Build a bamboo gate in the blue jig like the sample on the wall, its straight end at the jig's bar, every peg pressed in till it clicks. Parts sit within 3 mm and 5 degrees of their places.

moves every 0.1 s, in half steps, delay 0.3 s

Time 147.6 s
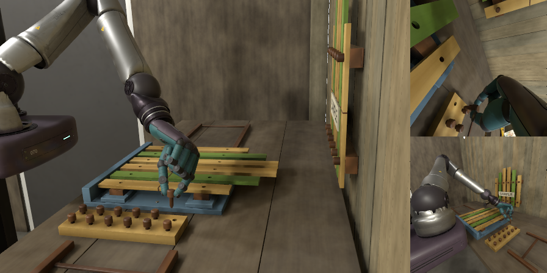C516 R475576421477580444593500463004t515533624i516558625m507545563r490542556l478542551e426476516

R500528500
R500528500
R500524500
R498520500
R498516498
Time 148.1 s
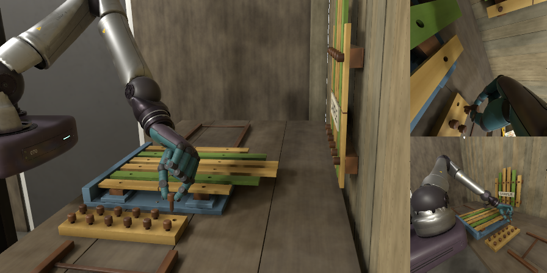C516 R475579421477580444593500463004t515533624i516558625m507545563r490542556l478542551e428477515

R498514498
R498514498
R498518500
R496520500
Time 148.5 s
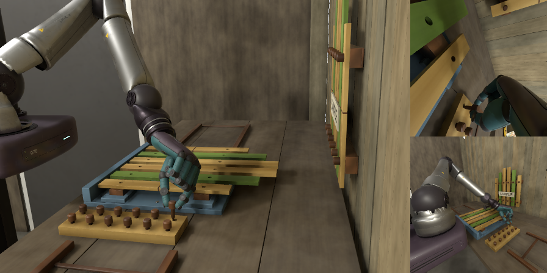C516 R476582421477580444593500463004t515533624i516558625m507545563r490542556l478542551e430479514

R496516500
R498510498
R498504500
hold
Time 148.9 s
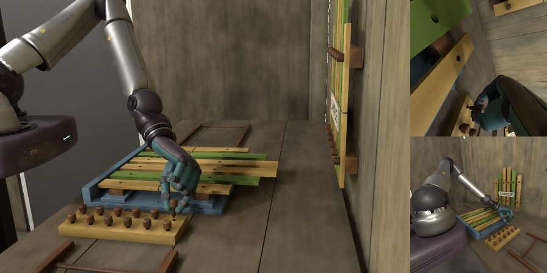C516 R476585421477580444593500463000t515536623i516554624m507545563r490542556l478542551e432480513

hold
hold
R498498498500500496500
R498498498499500492500
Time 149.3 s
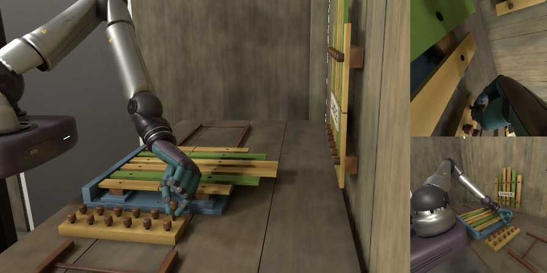C516 R476587421477580444593500463000t515537623i516554624m507545563r490542556l478542551e433481513

R498498498497500488500
R498500500497500488500
R498502500
R498502500499500494500
R496504500e501510506
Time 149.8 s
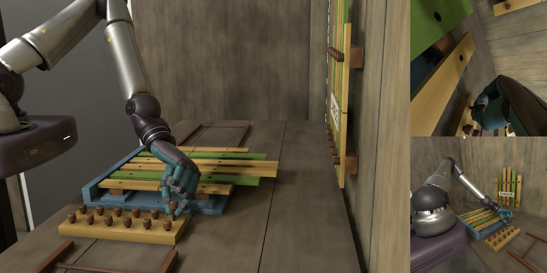C516 R476586421480580444593497463000t515537623i516554624m507545563r490542556l478542551e433479512

R496504498e504510504
R498504498e503508506
R498504498e504506502
Re502504502
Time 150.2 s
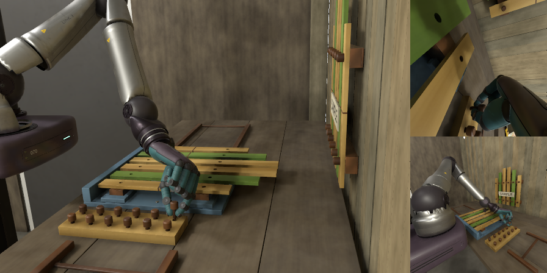C516 R476587421483580443592493463000t515537623i516554624m507545563r490542556l478542551e434479511

hold
R498500500
hold
hold
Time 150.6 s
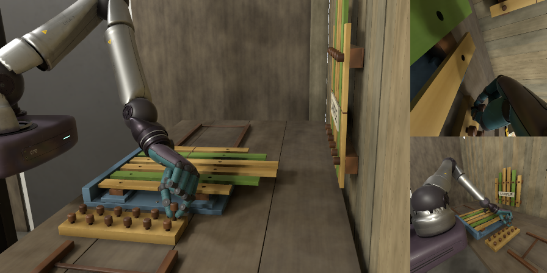C516 R476588421484580443592492463000t515537623i516554624m507545563r490542556l478542551e434480511

Rt501505499i501495499
Rt501500500i500499500
Rt500498500i500502500
Rt500496500i499504500
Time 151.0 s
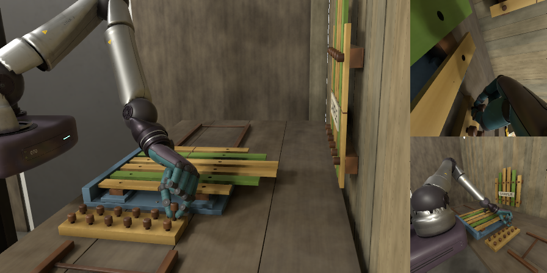C516 R476588421484580443592492463000t515537623i516554624m507545563r490542556l478542551e434480511

Rt500491500i499510500m500500502r500499502l500499501
Rt500490501i499511500m500497504r500497503l501497503
Rt501491501m500500505r500499506l500499504
Rt501493501m500498506r500499504l500499503
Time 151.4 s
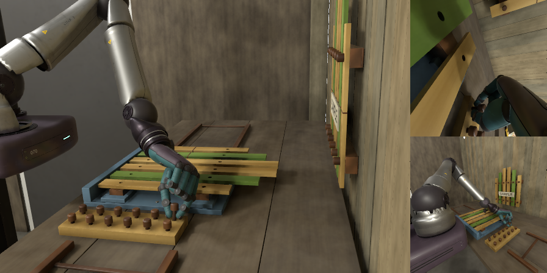C516 R476588421484580443592492463001t515535623i516556625m507545563r490542556l478542551e434480511

Ri500501501m499500507r500500503l501499506
Rt502495501r500500502
Rm500501504r500500502
Rr500500502
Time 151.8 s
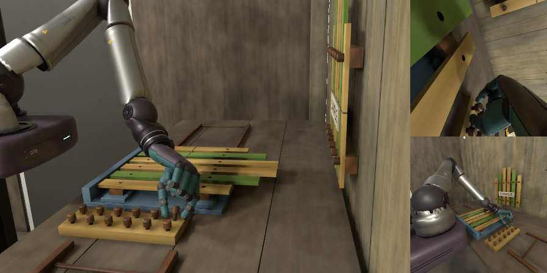C516 R476588421484580443592492463015t514526624i515568625m507544568r490540561l478540554e434480511

R498496498t503498501r500500502
R496486498r500500502
R496474500
R498466500t501502500
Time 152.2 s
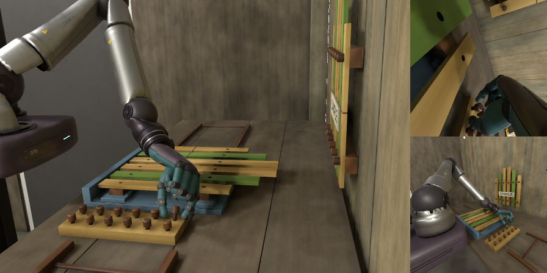C516 R476588421484580443592492463017t514523624i515568626m507543574r490540564l479539559e434480512

R498464498504502498500t499504499
R496466496508504497500
R495470493517506496500
R493476493523508495500
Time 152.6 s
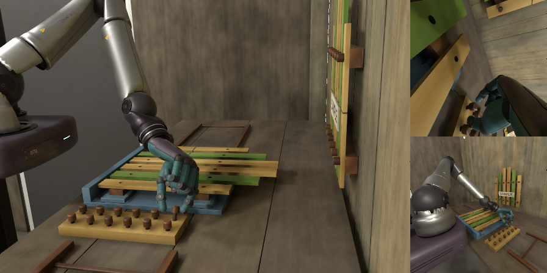C516 R476584421484580443592492463019t516522625i515568626m507543574r490540566l479539559e432478512

R491478491529510491500
R489478489536512488500
R487478488540514485500
R487476488540516483500
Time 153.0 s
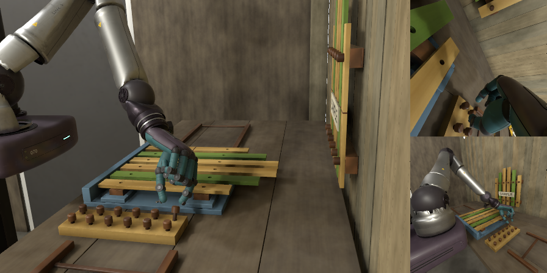C516 R475579421484586451591494459015t516526624i515568626m507544574r490540566l479539559e429470506

R487476488540516483500
R487476490538516482500
R489478489536514482500
R489480491530512483500
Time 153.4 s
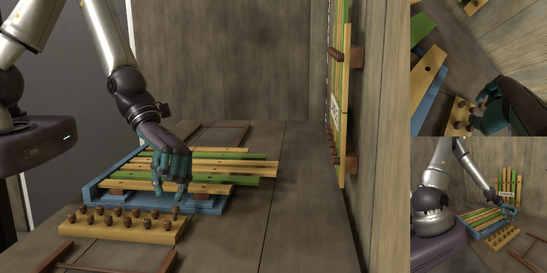C516 R474577420487595470587496451015t515526624i515568626m507544574r490540566l479539559e425455485

R491482491524510487500
R493486495517508490500
R496490498513506493500
hold
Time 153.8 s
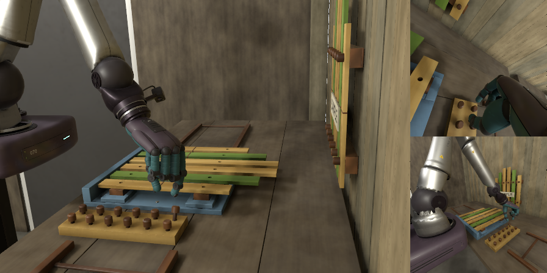C516 R472574419496600493582499443015t515526624i515568626m507544574r490540566l479539559e416446464

hold
hold
hold
B499501500
